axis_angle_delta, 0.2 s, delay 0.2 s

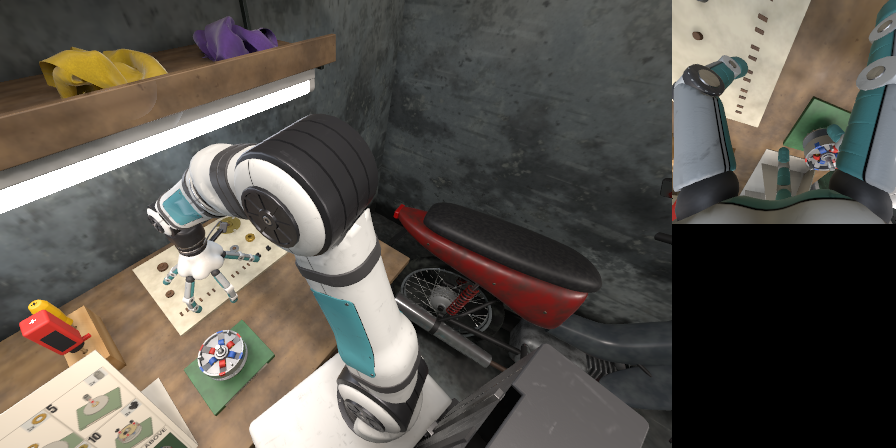R 498 158 121, -1 1 -100, -95 32 1, 126, tips 0 -73 147, 113 -37 129, 41 57 147, -41 57 147, -112 -37 129. Base. Camera 6 139 730, 56 -43 -71, -61 -79 0

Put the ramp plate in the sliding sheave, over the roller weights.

position: 9.4 -4.3 -4.0; rotation: -0.02 0.00 -1.00 30.3; gripper: 9.8; thumb: 0.0 1.2 0.0; index: 0.0 0.0 0.0; middle: -1.1 -1.4 0.0; ring: 1.1 -1.4 0.0; little: 0.0 0.0 0.0
base: 0.0 0.0 0.0
